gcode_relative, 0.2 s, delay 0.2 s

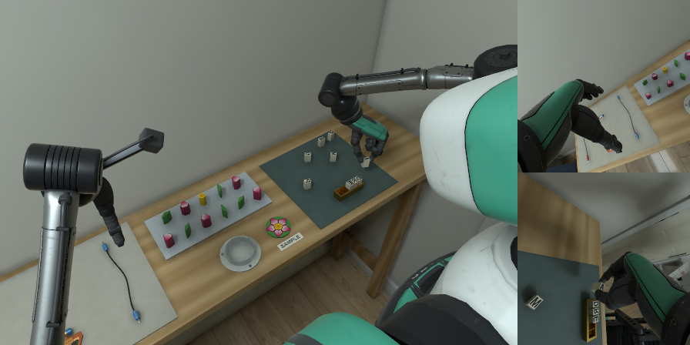R 461 -325 75, -19 12 -97, -53 -85 0, 4, tips 15 32 124, 16 58 125, 6 44 64, -10 41 57, -22 41 51. L 482 290 288, 0 0 -100, -100 0 0, 96, tips 15 12 123, 21 -106 124, 4 -106 125, -13 -107 122, -28 -104 102. Base. Camera 20 293 763, 59 -38 -71, -57 -82 -4

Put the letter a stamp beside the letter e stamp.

T1 G91 G1 X-2.6 Y15.0 Z-0.6 A0.2 B0.4 C22.4 S0.0
T1 M100 (middle) 0.1 1.1 -1.1
T1 M100 (ring) 0.4 1.7 -0.8
T1 M100 (little) -0.4 1.0 -0.8
